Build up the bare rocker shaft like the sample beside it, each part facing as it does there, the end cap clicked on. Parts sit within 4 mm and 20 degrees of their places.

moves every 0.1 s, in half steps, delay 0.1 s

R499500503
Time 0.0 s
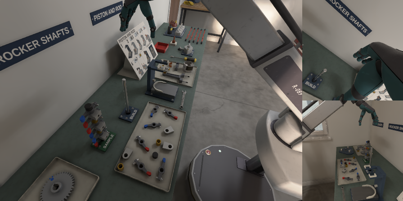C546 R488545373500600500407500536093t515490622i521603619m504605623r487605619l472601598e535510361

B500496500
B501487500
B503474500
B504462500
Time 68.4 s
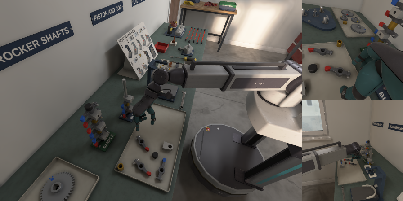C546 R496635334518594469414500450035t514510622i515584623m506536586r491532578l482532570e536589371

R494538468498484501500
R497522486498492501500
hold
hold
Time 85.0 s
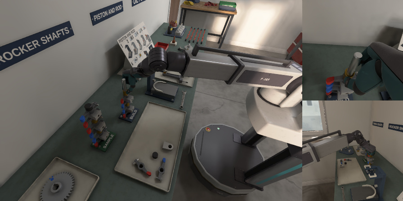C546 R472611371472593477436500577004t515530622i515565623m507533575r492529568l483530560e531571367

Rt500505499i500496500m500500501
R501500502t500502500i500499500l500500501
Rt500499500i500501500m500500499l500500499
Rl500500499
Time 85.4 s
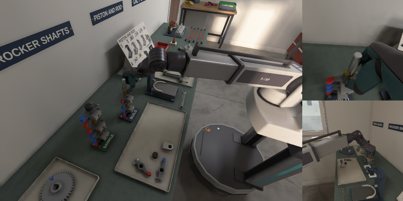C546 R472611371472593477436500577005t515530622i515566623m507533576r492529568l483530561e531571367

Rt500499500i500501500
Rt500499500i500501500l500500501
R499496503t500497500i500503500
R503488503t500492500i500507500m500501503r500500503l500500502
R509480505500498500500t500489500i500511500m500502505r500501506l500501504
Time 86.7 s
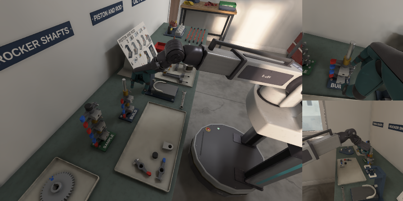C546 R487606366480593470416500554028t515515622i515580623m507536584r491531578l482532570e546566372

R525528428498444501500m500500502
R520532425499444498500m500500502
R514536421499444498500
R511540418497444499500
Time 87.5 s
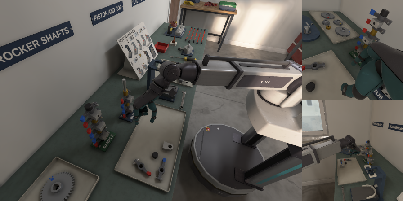C546 R495622331508593466403499475027t515515622i515580623m506536587r491531578l482532570e543579364

R498552415499448498500
R498552415497448499500
R498552419498452501500
R495550429500458500500
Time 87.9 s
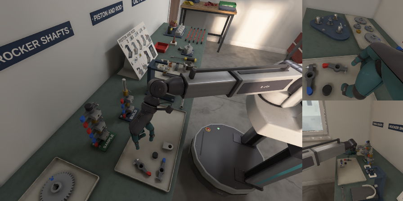C546 R496634312521593471420500440027t515515622i515580623m506536587r491531578l482532570e531588353

R496542446499470498500
R496530467497482499500
R499518486
R500504496500498500500
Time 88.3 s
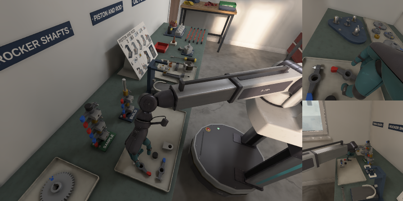C546 R495642302527593476434500425027t515515622i515580623m506536587r491531578l482532570e522596344

hold
hold
R494514496t500501500i499499500
R490528491t500505500i499496500
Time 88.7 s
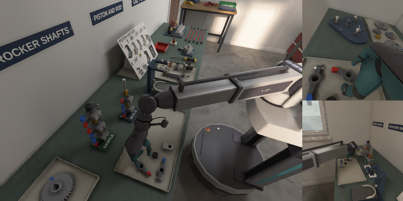C546 R495643301527593476434500425027t515515622i515580623m506536587r491531578l482532570e522597343

R489532489t500508500i500492500
R490530491t500510500i500492500
R493524494i500492500
R497518499t500507500i500492500
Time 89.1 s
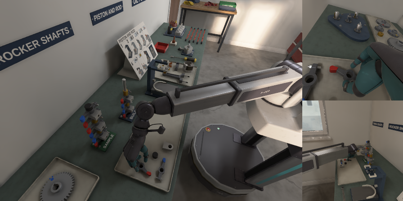C546 R493650298527593476434500425015t515524622i515572623m506536587r491531578l482532570e520602341

R498512501t500503499i501493499
hold
Rt501505498i501495499
Rt501510498i501492499m500499496r500499496l501499497
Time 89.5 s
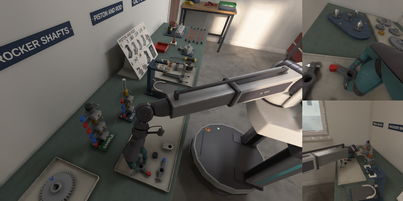C546 R493652298527593476434500425010t515526622i515566623m506536587r491531578l482532570e519605341

Rt501513496i501488498m500498496l502499496
Rm500498496r500499496
Rt501513496i502487497m500498496r500499496l502500496
Ri502489498m500498496r500499496l501499496
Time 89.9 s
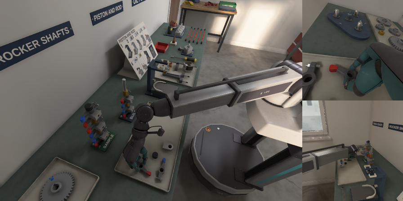C546 R493652298527593476434500425007t515527622i515565623m506534582r492530575l483531566e519605341

R500498504m500499496r500499496l501499496
R500482506m500499496r500499496l501499496
R498462512500504500500m500499496r500499496l501500497
R495440526500512500500m500499496r500499496l501500497
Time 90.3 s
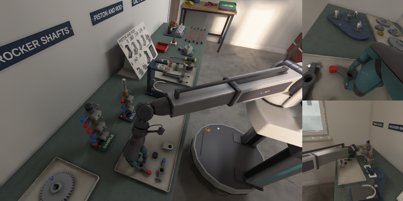C546 R493649299527593476434500425006t515527622i516565623m506533577r492529570l484530561e520604341

R493422542500522500500m500499496r500499496
R492412555500528500500
R491408564498532501500t502513497m500500497r500500497l500501499
R489410569500534500500
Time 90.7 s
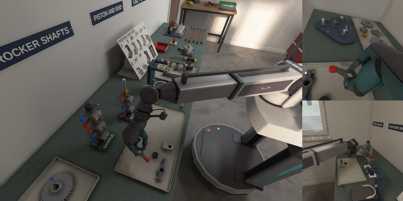C546 R491632308522593472421500438006t515527622i516565623m507532573r492528567l484530558e524590347

R488410572499536498500
R486414574500538500500m500501498r500501497
R485418575500536500500
R482420578500538500500
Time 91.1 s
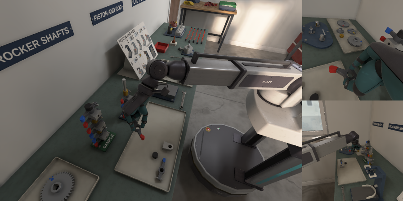C546 R488613324513593467407500462007t515527622i516564623m507532570r492529565l483531557e530574358

R480424579500538500500
R477430582500538500500
R474432586500540500500t503514496
R471438589502540499500
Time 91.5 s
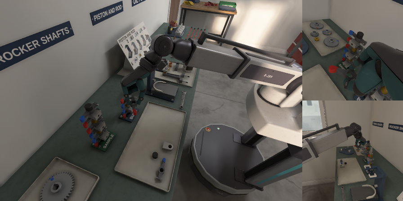C546 R483596342503593463400500491007t515527622i516564623m507533570r492529564l483531556e533559368

R469446590502540499500
R465458591500538500500
R464468588500536500500
R468490571501530502500
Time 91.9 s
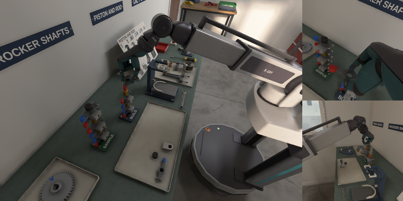C546 R476585361493593464402500521007t516527622i516564623m507533570r492529564l483531556e532549377

R475510551503520501500
R485522532502512499500
R491528516500506500500
hold
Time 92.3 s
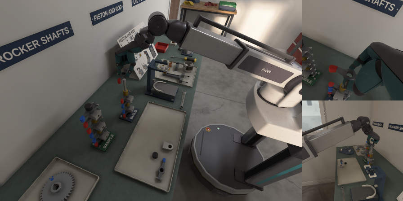C546 R471588371488593466406500534007t516527622i516564623m507533570r492529564l483531556e529549382

R499504503
hold
hold
hold
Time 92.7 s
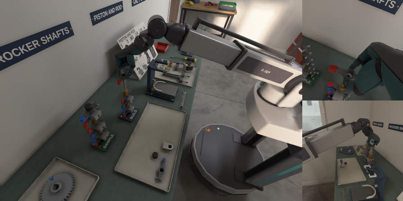C546 R471589371487593466406500535007t516527622i516564623m507533570r492529564l483531556e529552383

R500502500
R500504500
R501506502
R501508502
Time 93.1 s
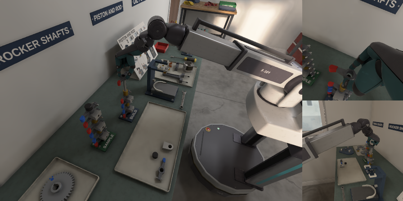C546 R471590371487593466406500535007t516527622i516564623m507533570r492529564l483531556e529552382

R501510502
R499510503
R499510503
R501508502
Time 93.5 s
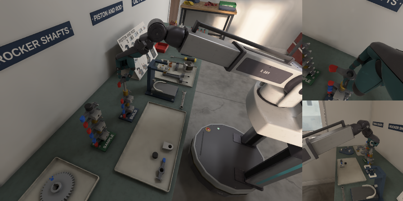C546 R471592371487593466406500535007t516527622i516564623m507533570r492529564l483531556e529554382

hold
hold
hold
R501518502
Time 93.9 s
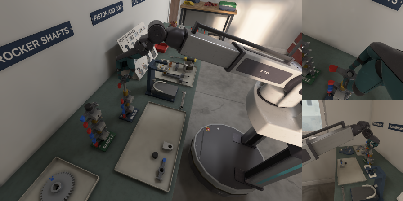C546 R471593371487593466406500535007t516527622i516564623m507533570r492529564l483531556e529555382

R500538504
R500548504
R501550502
R501538502
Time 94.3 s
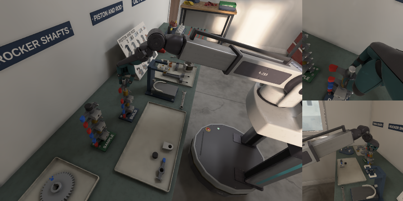C546 R471602371487593466406500534007t516527622i516564623m507533570r492529564l483531556e529561383

R501526502
hold
R499502503
hold
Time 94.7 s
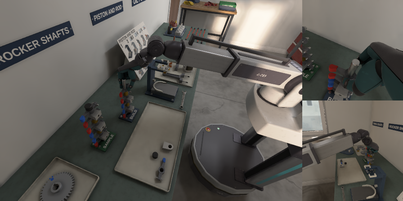C546 R471607371487593466406500535007t516527622i516564623m507533570r492529564l483531556e530567382

hold
R501500502t501510497i501492498
R501502502t500503499i500497499r500500499
Rt500499500i500499500r500501500l501500500
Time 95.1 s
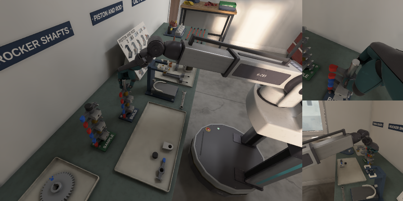C546 R471607371487593466406500535007t516527622i516565623m507533570r492529564l483531556e529567382

Ri500500501r499500500l500500499
R499498503t500499500r500500499l499500500
R501496504t500499500i500501500r500500499l500500501
R504486505500498500500t500497500i500503500l500500501
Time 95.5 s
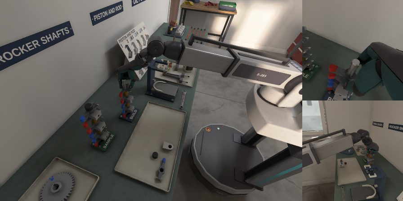C546 R471607371487593466406500535010t516525622i516566623m507533570r492529564l483531556e529567382

R507476508t500494500i500508500m500500504r500500503l501500504
R520472518500494500500t499492500i499511500m500501505r499501507l500500505
R533470528500488500500t499491500i499511500m500502511r499500505l500500509
R543472526500482500500t499493500i499508500m500501506r500500503l500500505
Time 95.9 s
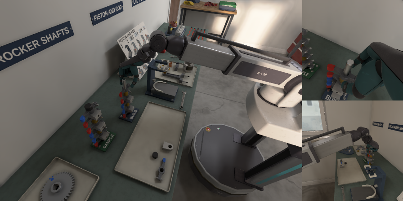C546 R474602373488593466405500531021t516518622i515576623m507533574r492529569l483531560e531563385

R548480518500476500500t500497500m500500507r500501503l500501508
R553490505499468498500t500499500m500501506r500501503
R558502488499458498500r500501503
R560518467500450500500r499501503
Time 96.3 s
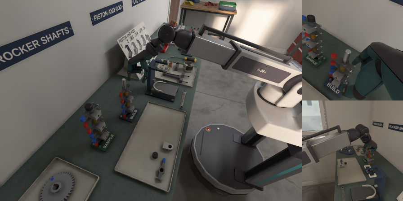C546 R486599375496593465401500510029t515513622i515582623m507534584r492531575l482531568e539560392

R563532452497442499500m500501502r499501503l500501502
R560542440497440499500m500501502l500501502
R553548434499440498500
R550554431499442498500
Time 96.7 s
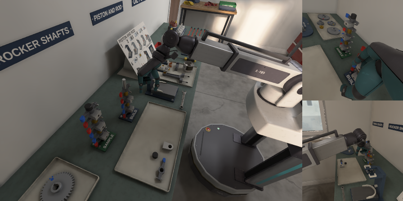C546 R500606364511593466405499468030t515513622i515582623m507536586r491532578l481532570e544565392

R548560427499444498500
R547564423499444498500
R544564422499444498500
R543568423499446498500
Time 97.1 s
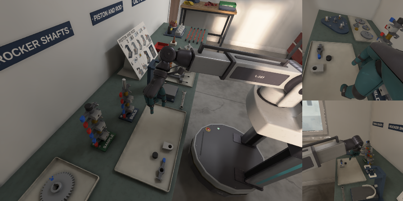C546 R511619347524594474427500431030t515513622i515582623m507536587r491532578l481532570e542576384

R543570423499448498500
R540570426499450498500
R535568430500454500500
R524556447498466501500
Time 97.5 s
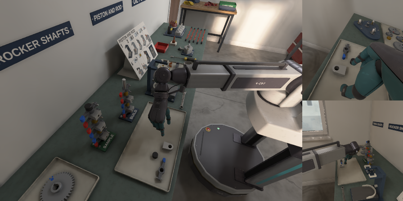C546 R520635331533593486459500409030t515513622i515582623m507536587r491532578l481532570e538588370

R515540466499480498500
R507522484499490498500
hold
hold
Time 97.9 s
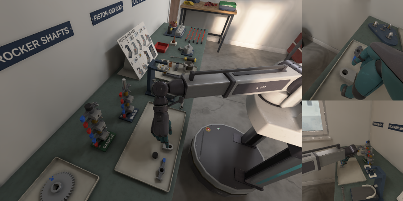C546 R523642324535593490472500404030t515513622i515582623m507536587r491532578l481532570e535596362

R498512494t500502500i500502500
R495528487t500505500i500498500
R494532485t500508500i500494500
R496530489t499510500i500491500
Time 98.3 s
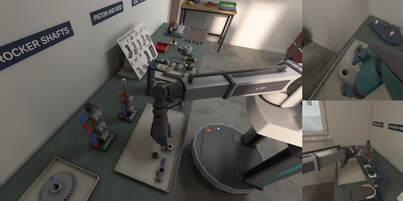C546 R523646322535593490472500404027t515516622i515581623m507536587r491532578l481532570e535599360

R498524494i500491500
R499518498i500492500
R498512501t500503500i500492500
Rt500504499
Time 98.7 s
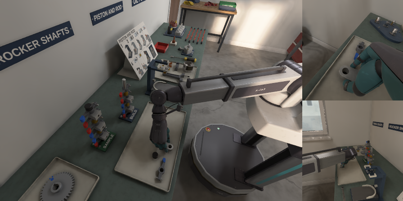C546 R522651321535593490472500404013t515524623i515570623m507536587r491532578l481532570e534604358

R499500503t500502499
Rt501508498i501492499m500500498r500499498l501500499
Rt502514495i502485497m500498496r501499496l502499496
Rt502518494i503482496m500498496
